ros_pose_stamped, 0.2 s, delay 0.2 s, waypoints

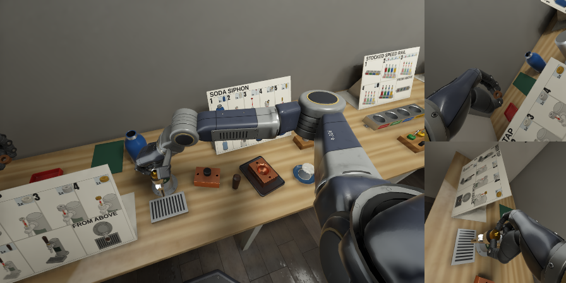R 453 53 219, 0 -1 -100, 43 90 -1, 12, tips 18 28 107, 18 65 108, 6 45 63, -10 43 56, -22 42 51. L 492 364 378, 32 12 -94, -89 39 -25, 14, tips 16 -31 124, 23 -61 125, 6 -60 125, -10 -43 56, -22 -42 51. Base. Head -17 49. Camera 107 -22 728, 63 -20 -75, -30 -95 0
right_pose: {position: {x: 0.4527, y: 0.0535, z: 0.2192}, orientation: {x: 0.219, y: 0.976, z: -0.003, w: 0.001}}
right_gripper: {position: 0.0117}
right_thumb: {thumb_x: 0.0177, thumb_y: 0.0281, thumb_z: 0.1066}
right_index: {index_x: 0.0184, index_y: 0.0645, index_z: 0.1080}
right_middle: {middle_x: 0.0063, middle_y: 0.0450, middle_z: 0.0626}
right_ring: {ring_x: -0.0104, ring_y: 0.0431, ring_z: 0.0557}
right_little: {little_x: -0.0218, little_y: 0.0420, little_z: 0.0510}
left_pose: {position: {x: 0.4923, y: 0.3637, z: 0.3778}, orientation: {x: -0.550, y: 0.817, z: -0.039, w: 0.169}}
left_gripper: {position: 0.0143}
left_thumb: {thumb_x: 0.0165, thumb_y: -0.0312, thumb_z: 0.1244}
left_index: {index_x: 0.0235, index_y: -0.0613, index_z: 0.1255}
left_middle: {middle_x: 0.0057, middle_y: -0.0596, middle_z: 0.1251}
left_ring: {ring_x: -0.0105, ring_y: -0.0430, ring_z: 0.0556}
left_little: {little_x: -0.0221, little_y: -0.0421, little_z: 0.0512}
base: {forward: 0.0000, left: 0.0000, turn_left: 0.000}
head: {pan: -0.302, tilt: 0.849}

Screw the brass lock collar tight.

right_pose: {position: {x: 0.4532, y: 0.0525, z: 0.2186}, orientation: {x: 0.528, y: 0.849, z: -0.005, w: 0.000}}
right_gripper: {position: 0.0000}
right_thumb: {thumb_x: 0.0180, thumb_y: 0.0364, thumb_z: 0.1030}
right_index: {index_x: 0.0195, index_y: 0.0545, index_z: 0.1036}
right_middle: {middle_x: 0.0063, middle_y: 0.0450, middle_z: 0.0625}
right_ring: {ring_x: -0.0108, ring_y: 0.0437, ring_z: 0.0554}
right_little: {little_x: -0.0213, little_y: 0.0410, little_z: 0.0517}
left_pose: {position: {x: 0.4931, y: 0.3632, z: 0.3775}, orientation: {x: -0.548, y: 0.819, z: -0.040, w: 0.168}}
left_gripper: {position: 0.0002}
left_thumb: {thumb_x: 0.0165, thumb_y: -0.0422, thumb_z: 0.1214}
left_index: {index_x: 0.0221, index_y: -0.0545, index_z: 0.1232}
left_middle: {middle_x: 0.0061, middle_y: -0.0554, middle_z: 0.1236}
left_ring: {ring_x: -0.0098, ring_y: -0.0424, ring_z: 0.0562}
left_little: {little_x: -0.0214, little_y: -0.0412, little_z: 0.0519}
base: {forward: 0.0004, left: 0.0001, turn_left: 0.000}
head: {pan: -0.299, tilt: 0.848}
